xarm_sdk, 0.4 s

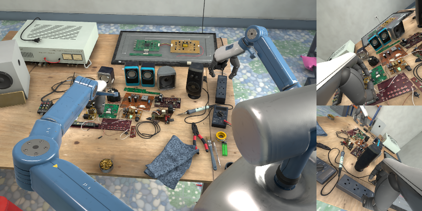R 714 -639 552, 0 0 -100, 79 62 0, 42, tips 20 23 173, 21 111 175, 9 62 106, -14 57 94, -30 55 85. L 926 -42 552, 5 -2 -100, -78 63 -6, 9, tips 24 -45 154, 25 -89 157, 9 -62 105, -14 -57 94, -31 -56 85. Camera -48 410 1575, 55 -45 -70, -64 -77 -2
right.set_servo_cartesian([714.4, -638.8, 552.2, -179.8, 0.0, 128.1])
right.set_gripper_position(262)
right.move_thumb(19.7, 22.8, 172.7)
right.move_index(21.2, 110.7, 174.5)
right.move_middle(8.7, 61.7, 105.9)
right.move_ring(-14.1, 57.1, 93.9)
right.move_little(-29.9, 55.2, 85.0)
left.set_servo_cartesian([925.8, -42.4, 552.4, -176.8, 0.9, -129.0])
left.set_gripper_position(58)
left.move_thumb(24.2, -44.9, 154.5)
left.move_index(24.6, -89.4, 156.9)
left.move_middle(8.8, -61.6, 105.4)
left.move_ring(-13.9, -57.3, 93.9)
left.move_little(-30.5, -55.8, 84.8)

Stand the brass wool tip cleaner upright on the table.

right.set_servo_cartesian([714.9, -638.6, 551.5, -179.8, 0.0, 128.0])
right.set_gripper_position(265)
right.move_thumb(19.5, 22.3, 172.6)
right.move_index(21.6, 110.2, 174.0)
right.move_middle(9.5, 61.7, 105.7)
right.move_ring(-14.2, 57.6, 93.8)
right.move_little(-29.5, 55.2, 85.0)
left.set_servo_cartesian([917.2, -34.9, 559.5, -177.6, 0.4, -129.1])
left.set_gripper_position(54)
left.move_thumb(24.3, -44.9, 154.5)
left.move_index(24.4, -88.8, 156.8)
left.move_middle(8.3, -62.1, 105.9)
left.move_ring(-13.9, -57.3, 93.4)
left.move_little(-30.3, -55.9, 84.8)
